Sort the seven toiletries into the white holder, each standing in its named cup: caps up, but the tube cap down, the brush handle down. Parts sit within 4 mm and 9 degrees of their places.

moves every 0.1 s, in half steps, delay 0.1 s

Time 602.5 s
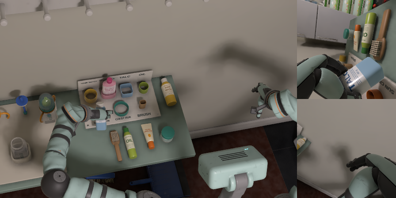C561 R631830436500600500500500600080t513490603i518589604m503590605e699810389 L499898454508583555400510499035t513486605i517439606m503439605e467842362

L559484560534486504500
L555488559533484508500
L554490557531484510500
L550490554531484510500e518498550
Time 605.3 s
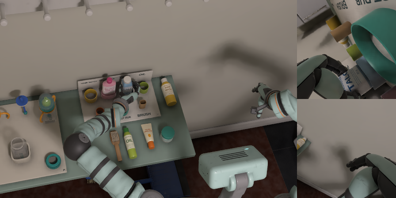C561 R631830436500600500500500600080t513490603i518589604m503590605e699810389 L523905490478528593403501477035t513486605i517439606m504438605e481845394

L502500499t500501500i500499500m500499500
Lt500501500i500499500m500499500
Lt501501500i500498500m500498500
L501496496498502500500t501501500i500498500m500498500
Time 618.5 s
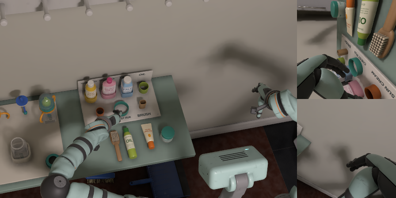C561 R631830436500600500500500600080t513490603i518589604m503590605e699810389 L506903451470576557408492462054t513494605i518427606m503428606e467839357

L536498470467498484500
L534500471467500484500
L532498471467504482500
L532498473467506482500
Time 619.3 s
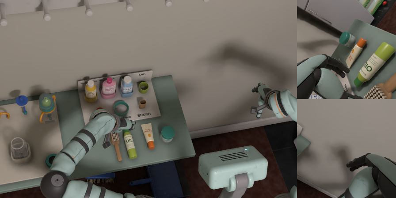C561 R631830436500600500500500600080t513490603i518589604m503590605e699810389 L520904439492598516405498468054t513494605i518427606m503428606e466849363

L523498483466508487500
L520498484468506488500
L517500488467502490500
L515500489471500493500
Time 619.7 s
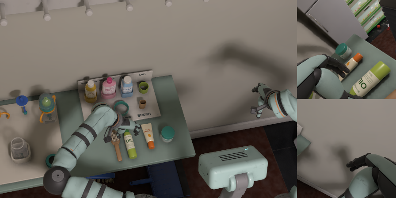C561 R631830436500600500500500600080t513490603i518589604m503590605e699810389 L525905434503600492404500473054t513494605i518427606m503428606e467856370

L512498493479500495500
L506498493488500497500
hold
hold
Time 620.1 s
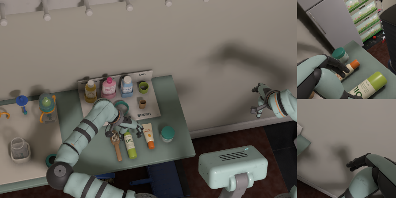C561 R631830436500600500500500600080t513490603i518589604m503590605e699810389 L527905432507597475404500473054t513494605i518427606m503428606e468860375

hold
hold
hold
L502498499
hold
L500498498
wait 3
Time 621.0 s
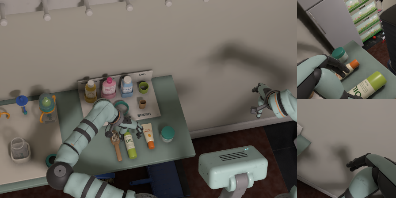C561 R631830436500600500500500600080t513490603i518589604m503590605e699810389 L527905432507597475404500473054t513494605i518427606m503428606e468860375

L501510496t500497500i500503500m500505500
L503526495
L504536493
L502540492t500497500i500503500
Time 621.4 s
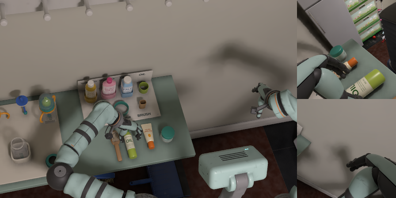C561 R631830436500600500500500600080t513490603i518589604m503590605e699810389 L528909432507597475404500473049t513492605i518430606m503432606e468862375

L501534494i500501500m500502500
L501524494t500490499i500506499m500504499
L501514496t499501500i500500499m500500499
L503506497t499500500i500501500m500499500
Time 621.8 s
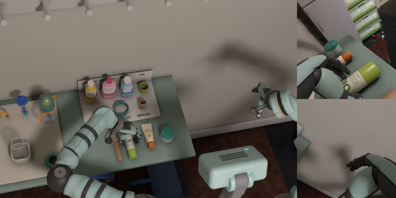C561 R631830436500600500500500600080t513490603i518589604m503590605e699810389 L528917431507597475404500473040t513486605i518433605m503435605e468865374

hold
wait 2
Lt500495500i500505500m500505500
hold
Li500505500m500505500
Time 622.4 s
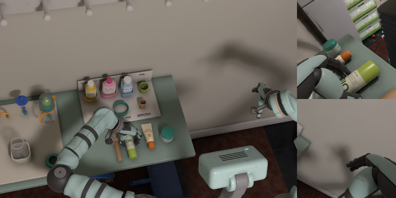C561 R631830436500600500500500600080t513490603i518589604m503590605e699810389 L528917431507597475404500473042t512488605i518434606m503434605e468866374

Lt500495500i500506500m500505500
L500498498t500495500i500506500m500505500
Lt500495500i500506500m500505500
Lt500499500i500502500m500501500
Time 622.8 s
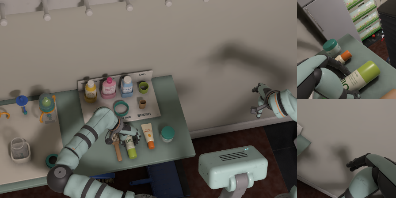C561 R631830436500600500500500600080t513490603i518589604m503590605e699810389 L528918431507597475404500473030t513482605i518440606m503440605e468866374

Lt501492498i500505499m500502499
Lt501484496i499509497m500504498
Lt502479494i499513496m500506498
L501490496506500501500
L501480496513500505500t502480494i500513496m500507498
L504470501520498509500
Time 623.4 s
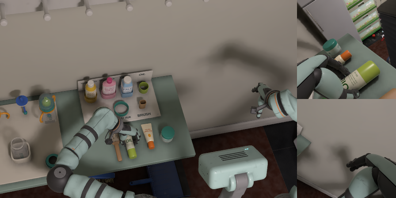C561 R631830437500600500500500600080t513490603i518589604m503590605e699810389 L528917431506597478404500473026t513480604i518442605m503442605e467864373

L506464508528494511500
L510462519534492513500
L511462530533492515500
L513462538533492516500
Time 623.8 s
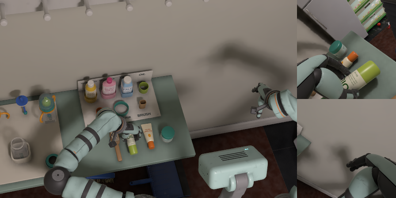C561 R631830436500600500500500600080t513490603i518589604m503590605e699810389 L529911434499600497405498470026t513480604i518442605m503442605e467859370

L516462545533492516500
L517462549533492516500
L517462554533494516500
L518464558533494516500
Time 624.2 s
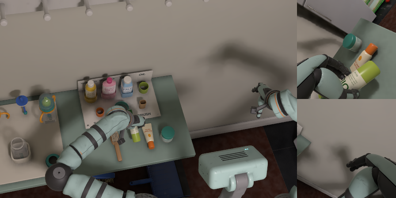C561 R631830436500600500500500600080t513490603i518589604m503590605e699810389 L531903445486597520407494463026t513480604i518442605m503442605e468858374

L518468560535496517500
L517470562535498517500
L517474564535500517500
L516478566535502515500
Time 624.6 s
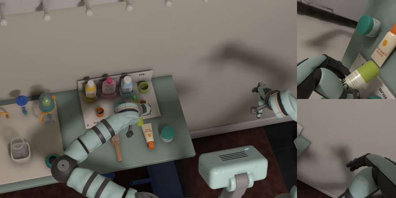C561 R631830436500600500500500600080t513490603i518589604m503590605e699810389 L535895461472584546409493458026t513480604i518442605m503442605e473864385

L517482564536504513500
L516488562536506513500
L516494560536508511500
L515500557536508511500
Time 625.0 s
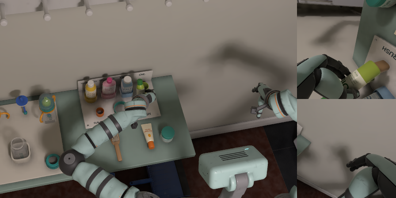C561 R631830436500600500500500600080t513490603i518589604m503590605e699810389 L537892475467569565409494459026t513480604i518442605m503442605e477870390

L514506553537506509500
L511510548539504510500
L510512542538504512500
L508512535533502510500
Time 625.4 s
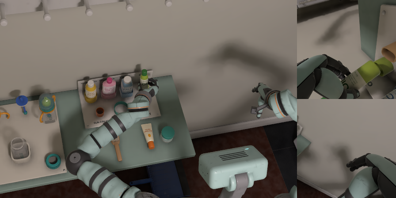C561 R631830436500600500500500600080t513490603i518589604m503590605e699810389 L540892488466546582407499462026t513480604i518442605m503442605e482880394

L506512526527500509500
L504510516517500506500
L503504505
L500498498502500500500
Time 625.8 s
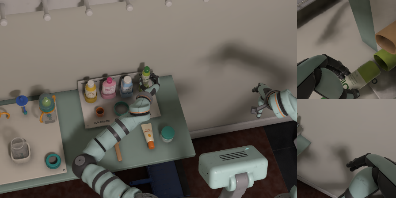C561 R631830436500600500500500600080t513490603i518589604m503590605e699810389 L542894494465527590407500463026t513480604i518442605m503442605e486890394

L500496498
hold
L500502498
L502510499
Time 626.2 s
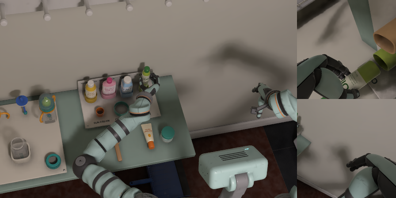C561 R631830436500600500500500600080t513490603i518589604m503590605e699810389 L542895495465526590407500463026t513480604i518442605m503442605e486890394

L502516500
L500522498
L500526498
L500524498
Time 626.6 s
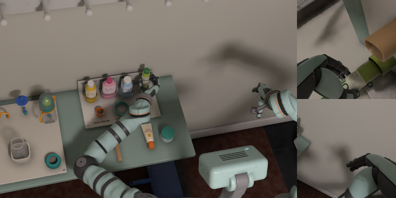C561 R631830436500600500500500600080t513490603i518589604m503590605e699810389 L542900495465526590407500463026t513480604i518442605m503442605e488894393

L500522498
L501518496
L501510496t500481494m501507498
L500504498
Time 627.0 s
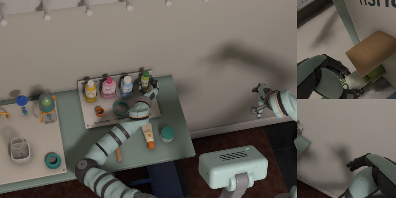C561 R631830436500600500500500600080t513490603i518589604m503590605e699810389 L542904495465526590407500463026t513480604i518442605m503442605e488897392

hold
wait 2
L500498498t501490498i499507499m500504499
L500500498t500500501i500501500m500501500
Lt500501500i500499500m500499500
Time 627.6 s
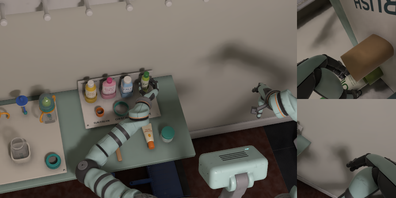C561 R631830436500600500500500600080t513490603i518589604m503590605e699810389 L542906495465526590407500463027t512481605i518442606m504441605e489897392

Lt500501500i500498500m500498500
Lt500501499i500497500m500497500
L501496496498500500500t500502500i500497500m500497500
L506488483492500498500t501508500i500492500m500492500
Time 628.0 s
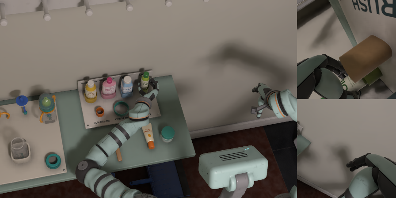C561 R631830436500600500500500600080t513490603i518589604m503590605e699810389 L542906495465526590407500463032t512483604i518440606m504439605e489897392

L512482468484500496500t501512500i500487500m500487500
L520480453477498494500t501514500i500485500m500485500
L524482444470496495500
L529486433467494494500
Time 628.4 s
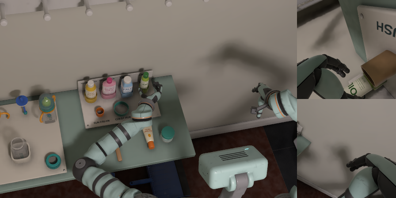C561 R631830436500600500500500600080t513490603i518589604m503590605e699810389 L545904487465539585407498462057t512495605i518426606m504425606e486893392

L535486426467492494500i499498500
L536484422467496492500e500474516
L537484419467500490500e497470514
L538486415468504488500
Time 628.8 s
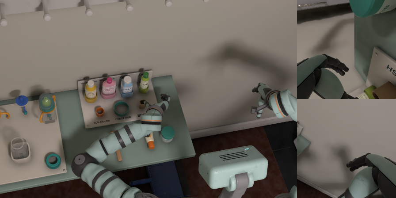C561 R632830436500600500500500600080t513490603i518589604m503590605e699810389 L552902471465561571408494460065t513499605i518422606m504422605e485888395

L535488416471508484500
L532488419471510484500
L532488423471514484500
L530490431471514483500
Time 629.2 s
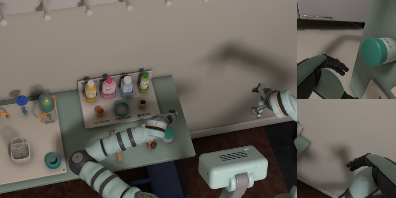C561 R631830436500600500500500600080t513490603i518589604m503590605e699810389 L561900451478579557405496469065t513499605i517422606m504422605e483881395

L528492439471512484500
L523492450476510488500
L517492463482506491500
L509494480489504495500
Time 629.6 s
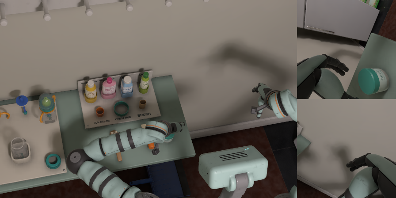C561 R631830436500600500500500600080t513490603i518589604m503590605e699810389 L566899440489589544403500476065t513499605i517422606m504422605e481878394

L504496493
hold
hold
L500512502
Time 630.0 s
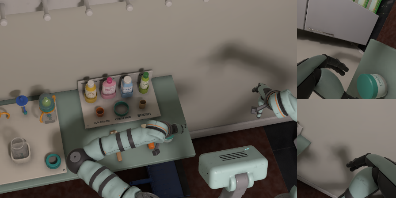C561 R631830436500600500500500600080t513490603i518589604m503590605e699810389 L567899439490591541403500477065t513499605i517422606m504422605e481878395

L501526504
L500536506
L498540508
L499534506
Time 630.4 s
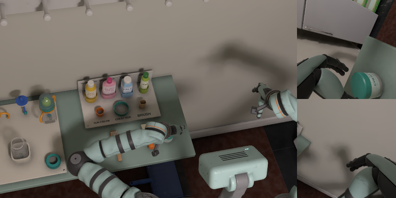C561 R631830436500600500500500600080t513490603i518589604m503590605e699810389 L566906440490591541403500477065t513499605i517422606m504422605e482881393

L499524504
L500514502e505520495
L500506500
L500500498
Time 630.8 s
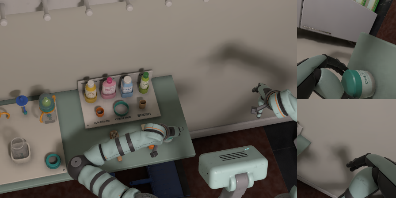C561 R631830436500600500500500600080t513490603i518589604m503590605e699810389 L566911441490591541403500477065t513499605i517422606m504422605e482886392

L500498498
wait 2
Lt500497500i500501500m499503500
Lt500495500i500503500m499505500
hold
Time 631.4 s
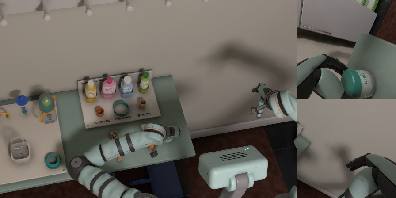C561 R631830436500600500500500600080t513490603i518589604m503590605e699810389 L566912441490591541403500477063t513498605i517423606m504423605e482887391

Lt500495500i500503500m500505500
Lt500495500i500503500m500505500
Li500503500m500505500
Lt500496500i500503500m500505500
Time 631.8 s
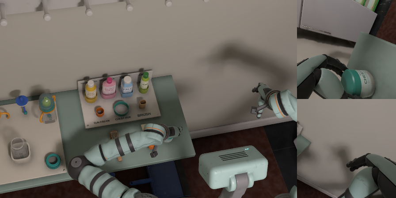C561 R631830436500600500500500600080t513490603i518589604m503590605e699810389 L566912441490591541403500477053t513493605i517426606m503429605e482887391

Lt500501500i500503500m501500500
Li500503500
Li500504500
Lt500496500i500501500m500502500
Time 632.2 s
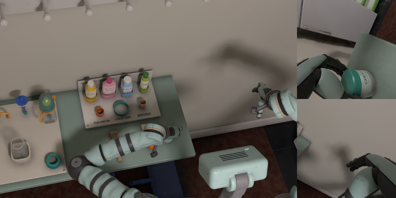C561 R631830436500600500500500600080t513490603i518589604m503590605e699810389 L566912441490591541403500477052t513494605i517430606m504430606e482887391

Lt501486499i500505499m500505499
Lt501478497i500510499m500508498
Lt501477496i500513498m500508498
L500496498t501477496i500515498m500510498
L500486498m500511498
L498474500
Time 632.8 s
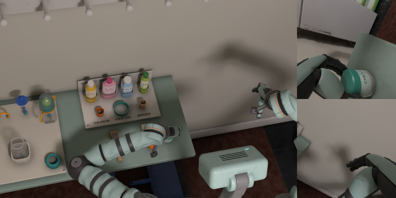C561 R631830436500600500500500600080t513490603i518589604m503590605e699810389 L566912441490591541403500477048t513490604i518430605m504431605e482887391

L483468510t501477496m500510498
L465466524
L446468536
L430472542
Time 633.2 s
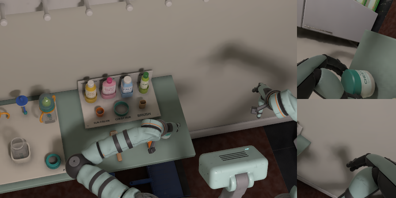C561 R632830436500600500500500600080t513490603i518589604m503590605e699810389 L562906444490591541403500477047t513491605i518431605m504431605e480882391

L418478548
L411482550e482488475
L407488551
L407492549
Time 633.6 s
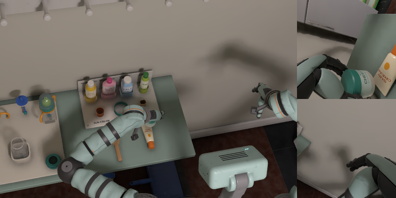C561 R631830436500600500500500600080t513490603i518589604m503590605e699810389 L545901455491591541403500477047t513491605i518431605m504431605e474876385

L412494546
L422496540
L434498533
L451498525
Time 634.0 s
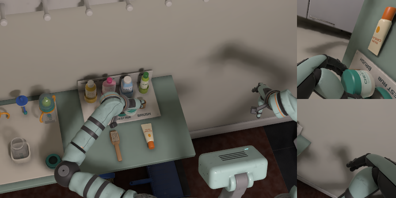C561 R631830436500600500500500600080t513490603i518589604m503590605e699810389 L523901466491591541403501477047t513491605i518431605m504431605e473875382

L474498512
hold
hold
hold
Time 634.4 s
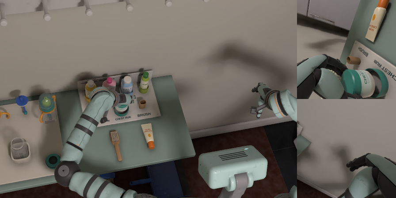C561 R631830436500600500500500600080t513490603i518589604m503590605e699810389 L518901469491591541403500477047t513491605i518431605m504431605e473876382

L502504499500500502500
L502514499
L502520499498500501500
L502522499
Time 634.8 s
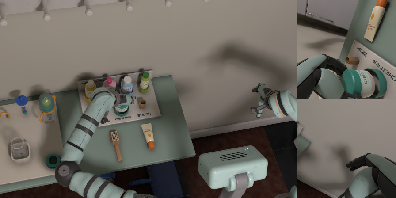C561 R631830436500600500500500600080t513490603i518589604m503590605e699810389 L518904469490591541403499477047t513491605i518431605m504431605e473877382

L502520499
L501516496
L501510496
L502504499
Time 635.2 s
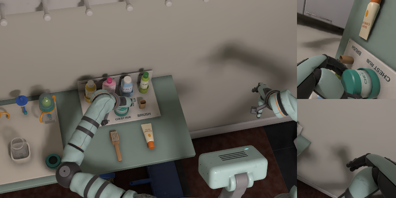C561 R631830436500600500500500600080t513490603i518589604m503590605e699810389 L518909469490591540403499477047t513491605i518431605m504431605e474879382

L502500499
hold
hold
L500498498t500482498i499511499m500507499
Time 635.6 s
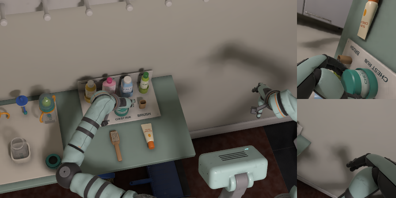C561 R631830436500600500500500600080t513490603i518589604m503590605e699810389 L518910469490591540403499477048t513491605i518431605m504431605e474880382

L500500498t500494500i500504500m500503500
Lt500501500i500499500m500499500
Lt500501500
Lt500501500i500498500m500498500
L500496498t501502500i500497500m500497500
L502480492492500498500t500506500i500494500m500494500
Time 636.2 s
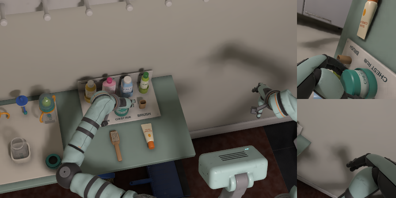C561 R631830436500600500500500600080t513490603i518589604m503590605e699810389 L518910469490591540403499477053t513494605i518428605m503429605e474880382

L506464485483500496500t500507500i500494500m500493500
L516466477473500493500t500505500i500496500m500495500
L526472471467500492500t500502500
L535482466465502493500
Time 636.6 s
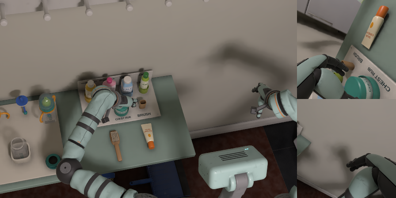C561 R631830436500600500500500600080t513490603i518589604m503590605e699810389 L521905465493596525403499477064t513500605i518423605m503423605e474875384

L543488459463502493500t500499500
L548494456463502491500
L552498455463500491500
L554502456463500491500
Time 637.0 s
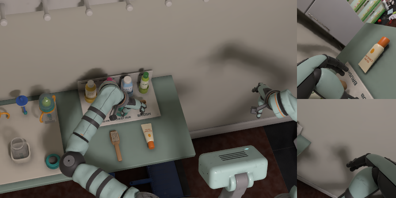C561 R631830436500600500500500600080t513490603i518589604m503590605e699810389 L530903456499600498402499479064t513499605i518423605m503422605e476872389

L554504456463502491500
L551508461463502491500
L546508466465500491500
L538506470471500493500
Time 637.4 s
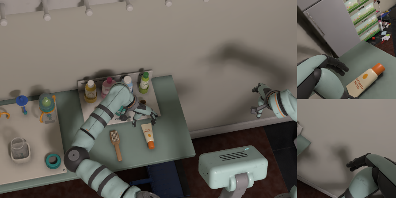C561 R631830436500600500500500600080t513490603i518589604m503590605e699810389 L542905446506595470402499480064t513499605i518423605m503422605e480872394

L529504476479500495500
L516502485486500497500
hold
hold
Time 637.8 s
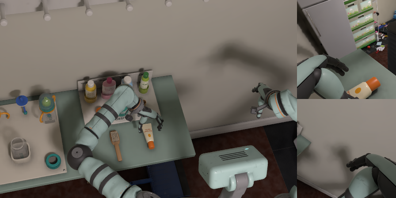C561 R631830436500600500500500600080t513490603i518589604m503590605e699810389 L547906442509590457402500480064t513499605i518423605m503422605e482874397

hold
L500502498t500495500i500506500m500505500
L501508496t500490500m500510500
L501512494m500505500
L501518494t500496500i500505500m500505500
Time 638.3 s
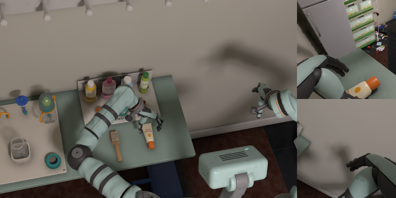C561 R631830436500600500500500600080t513490603i518589604m503590605e699810389 L547908442509590457402500480053t513493605i518428605m503429605e482875396

L502528492t500501500i500501500m500501500
L503536488t500496500i500505500m500504500
L503532488t500499500i500502500m500502500
L502524492t500494500i500504500m500502500
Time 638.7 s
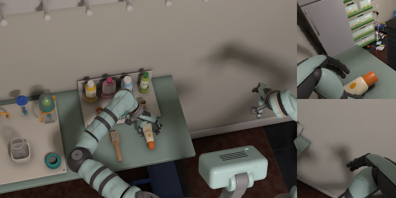C561 R631830436500600500500500600080t513490603i518589604m503590605e699810389 L547914440509590457402500480048t513491605i518430605m503431605e482878395

L501514494t499500500i500501500
L501506496
Lt500502500i500499500
L502498499
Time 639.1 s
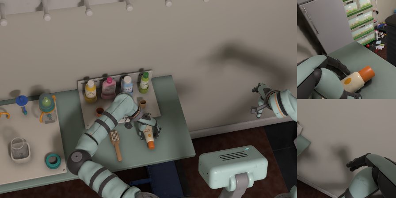C561 R631830436500600500500500600080t513490603i518589604m503590605e699810389 L547918440509590457402500480043t513488605i518433605m503433606e482880394

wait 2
Lt500497500i500503500m500503500
Lt500495500i500505500m500505500
Lt500495500m500505500
Lt500495500i500505500m500505500
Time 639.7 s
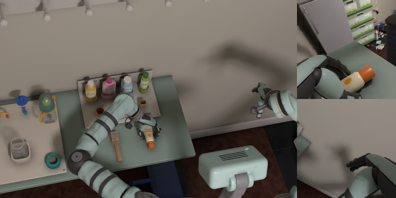C561 R631830436500600500500500600080t513490603i518589604m503590605e699810389 L548918440509590457402500480038t513486605i518436605m503436606e482880394

Lt500495500i500505500m500506500
Lt500495500i500505500m500506500
Lt500500499i500505500m500501500
Lt500499499i500501500m500502499
